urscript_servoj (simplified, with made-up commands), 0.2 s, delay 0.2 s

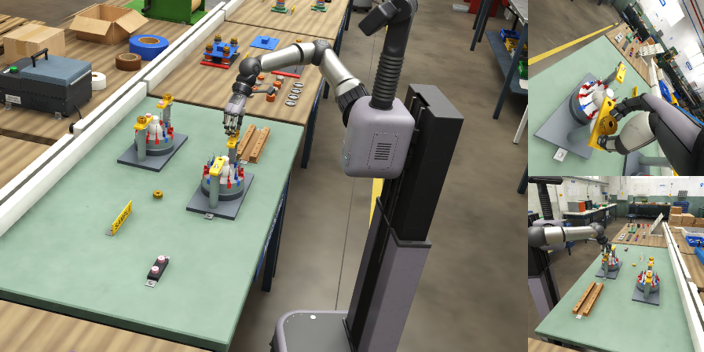R joints 143 71 40 115 -59 -52 -29, 441 -181 174, -1 -1 -100, 51 86 -1, 36, tips 13 15 104, 20 64 106, 5 63 105, -8 34 55. Torso joints 775. Base. Camera 602 1470 1000, -14 -85 -51, -99 10 11
servoj([2.4935, 1.2435, 0.6994, 2.0105, -1.0274, -0.9103, -0.5123])
rq_move(142)
set_thumb([0.013, 0.015, 0.104])
set_index([0.020, 0.064, 0.106])
set_middle([0.005, 0.063, 0.105])
set_ring([-0.008, 0.034, 0.055])
set_torso([0.775])
set_base([0.000, 0.000, 0.0000])

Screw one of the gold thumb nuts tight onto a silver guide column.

servoj([2.1922, 0.9821, 0.9000, 1.6269, -0.5968, -1.3820, -1.5575])
rq_move(141)
set_middle([0.005, 0.064, 0.105])
